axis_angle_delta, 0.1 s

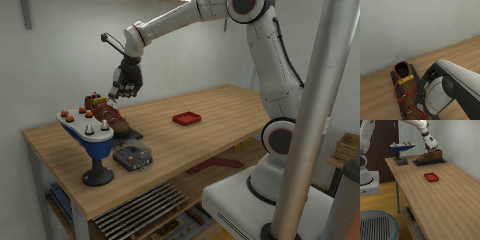R 693 253 128, 0 50 -87, 75 -57 -34, 0, tips 25 55 155, 27 77 157, 9 64 92, -15 60 82, -31 59 74. Base. Camera -253 597 445, 75 -55 -37, -58 -82 4

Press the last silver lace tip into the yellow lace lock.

position: 0.4 0.8 -0.1; rotation: -0.38 0.10 -0.92 8.7; thumb: 0.1 0.4 -0.1; index: 0.1 -0.4 -0.2; middle: 0.0 0.0 0.0; ring: 0.0 0.0 0.0; little: 0.1 0.0 0.0
base: 0.0 0.0 0.0
